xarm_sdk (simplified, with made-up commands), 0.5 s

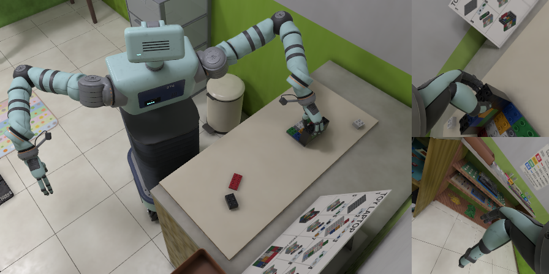R 262 -500 822, 0 1 -100, 100 0 0, 81, tips 13 -10 103, 18 89 104, 3 90 105. L 497 457 909, 2 6 -100, -96 -26 -4, 25, tips 12 -21 104, 20 -59 105, 6 -59 104. Base. Camera 1049 -216 1892, -55 24 -80, 41 91 0
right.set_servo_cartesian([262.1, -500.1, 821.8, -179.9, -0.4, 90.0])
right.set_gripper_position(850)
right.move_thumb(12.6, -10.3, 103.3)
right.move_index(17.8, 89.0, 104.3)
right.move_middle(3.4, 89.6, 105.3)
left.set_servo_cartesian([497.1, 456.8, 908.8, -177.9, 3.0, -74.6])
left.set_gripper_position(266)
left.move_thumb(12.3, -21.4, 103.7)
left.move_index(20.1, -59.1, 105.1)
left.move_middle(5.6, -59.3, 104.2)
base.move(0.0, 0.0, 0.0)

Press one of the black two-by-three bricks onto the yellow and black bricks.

right.set_servo_cartesian([264.0, -498.3, 823.0, -179.8, -0.3, 90.0])
left.set_servo_cartesian([497.6, 457.8, 906.9, -178.7, 2.9, -74.8])
left.set_gripper_position(343)
left.move_thumb(12.4, -17.2, 103.9)
left.move_index(20.1, -62.9, 105.2)
left.move_middle(5.4, -62.9, 104.3)
base.move(0.1, -0.2, 0.0)
